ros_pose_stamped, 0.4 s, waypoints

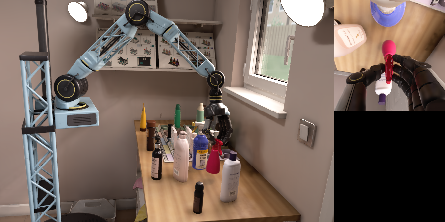R 656 -454 203, -1 -21 -98, 100 -4 0, 15, tips 0 -21 176, 30 16 178, 0 17 178, -30 16 178. Camera -28 -1454 644, 38 89 -25, 92 -38 4
pose: {position: {x: 0.6565, y: -0.4539, z: 0.2026}, orientation: {x: 0.719, y: 0.687, z: -0.074, w: 0.073}}
gripper: {position: 0.0147}
thumb: {thumb_x: 0.0000, thumb_y: -0.0206, thumb_z: 0.1756}
index: {index_x: 0.0303, index_y: 0.0155, index_z: 0.1783}
middle: {middle_x: 0.0000, middle_y: 0.0174, middle_z: 0.1784}
ring: {ring_x: -0.0303, ring_y: 0.0158, ring_z: 0.1776}

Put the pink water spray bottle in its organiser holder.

pose: {position: {x: 0.7149, y: -0.4219, z: 0.2512}, orientation: {x: 0.615, y: 0.782, z: -0.058, w: 0.087}}
gripper: {position: 0.0003}
thumb: {thumb_x: 0.0000, thumb_y: -0.0077, thumb_z: 0.1706}
index: {index_x: 0.0303, index_y: 0.0091, index_z: 0.1759}
middle: {middle_x: 0.0000, middle_y: 0.0101, middle_z: 0.1757}
ring: {ring_x: -0.0303, ring_y: 0.0099, ring_z: 0.1755}
